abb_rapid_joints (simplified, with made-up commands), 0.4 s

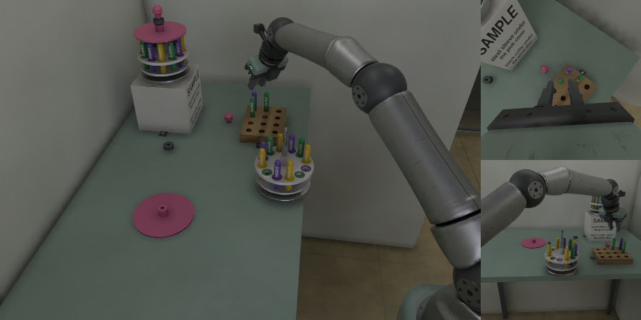R joints 53 53 -3 46 7 52 -9, 516 -641 153, 33 -37 -87, -74 -67 0, 28. Torso joints 463. Base. Camera 378 486 767, 13 -77 -62, -99 -15 -2
MoveAbsJ [52.9,52.8,-3.4,45.8,7.2,51.7,-9.1], v10, fine, tool0;
g_MoveTo 28.2;
Set_torso [463.5];
Set_base [0.0,0.0,0.0];

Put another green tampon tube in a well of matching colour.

MoveAbsJ [52.1,58.3,-4.1,44.1,7.1,47.8,-7.2], v150, fine, tool0;
